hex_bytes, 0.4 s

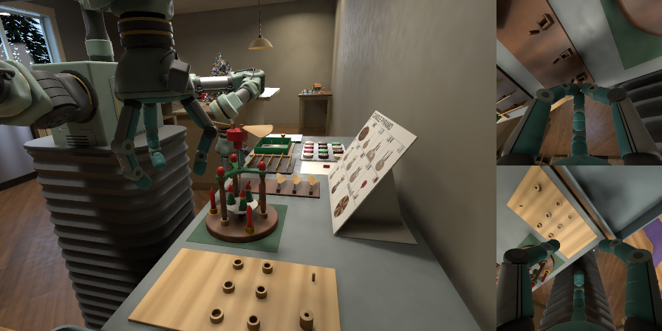R -116 115 333, 1 100 -2, -100 1 -8, 67, tips 0 -42 147, 36 21 146, -37 21 147. L -70 328 863, 4 98 19, -26 19 -95, 3, tips 0 12 146, 8 -4 146, -6 -4 145. Base. Camera 401, -1 33 94, 100 4 0

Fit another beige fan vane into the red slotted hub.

8008008008008008008488008008008008008008008008009718C84667E4871A01FE9800800800800800800800800800800800800
